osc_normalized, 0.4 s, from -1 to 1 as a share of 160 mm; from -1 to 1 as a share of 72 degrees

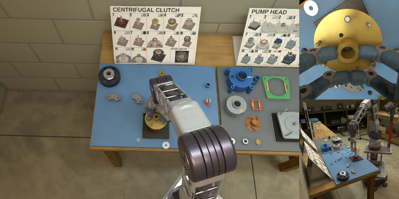R 631 -211 120, 0 3 -100, 99 16 0, 22, tips 18 -20 131, 18 18 131, -18 7 126, -18 -5 126. Base. Camera 400 123 1199, 26 -31 -92, -77 -64 0

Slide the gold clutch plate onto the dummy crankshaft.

[0.001, 0.004, -0.221, 0.000, 0.000, 0.000, 0.90, 0.000, 0.000, 0.000, 0.000, 0.000, 0.000, 0.000, 0.000, 0.000, 0.000, 0.000, 0.000, 0.000, 0.000, 0.000]
